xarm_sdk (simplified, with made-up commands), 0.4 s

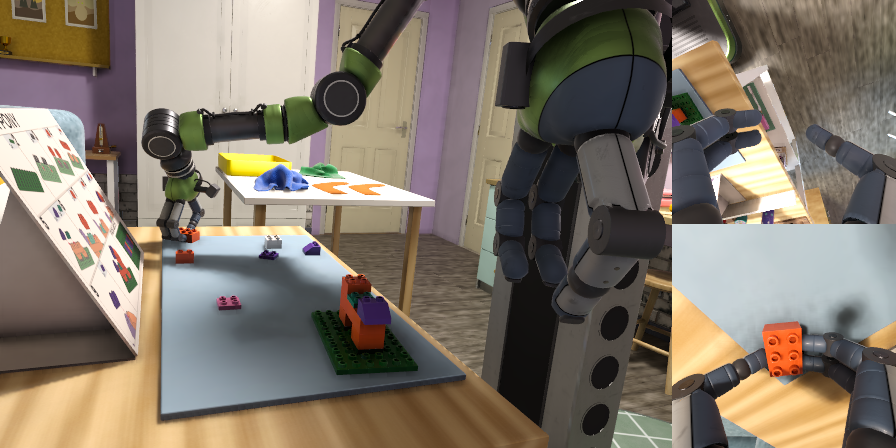R 573 -373 10, -1 0 -100, 56 83 0, 26, tips 0 -21 128, 12 22 130, -12 22 130. L 416 470 191, 1 1 -100, 43 90 1, 43, tips 0 31 129, 12 -30 131, -12 -30 130. Base. Camera 617 661 278, -35 -91 -21, -94 34 7
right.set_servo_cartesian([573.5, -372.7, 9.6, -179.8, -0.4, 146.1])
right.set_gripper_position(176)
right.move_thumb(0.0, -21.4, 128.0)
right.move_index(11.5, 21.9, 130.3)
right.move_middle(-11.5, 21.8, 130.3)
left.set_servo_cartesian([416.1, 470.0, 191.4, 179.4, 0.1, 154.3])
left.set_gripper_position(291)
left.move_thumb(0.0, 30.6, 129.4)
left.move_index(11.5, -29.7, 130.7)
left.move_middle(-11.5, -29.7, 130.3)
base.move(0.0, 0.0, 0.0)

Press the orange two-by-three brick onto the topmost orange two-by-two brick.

right.set_servo_cartesian([576.0, -374.0, 12.5, -179.8, -0.3, 146.1])
right.set_gripper_position(75)
right.move_thumb(0.0, -8.2, 120.8)
right.move_index(11.5, 9.9, 125.3)
right.move_middle(-11.5, 9.8, 125.3)
left.set_servo_cartesian([416.2, 470.1, 191.4, 179.5, 0.1, 154.3])
left.move_thumb(0.0, 30.7, 129.3)
left.move_index(11.5, -29.8, 130.6)
left.move_middle(-11.5, -29.8, 130.2)
base.move(-0.1, -0.1, 0.0)
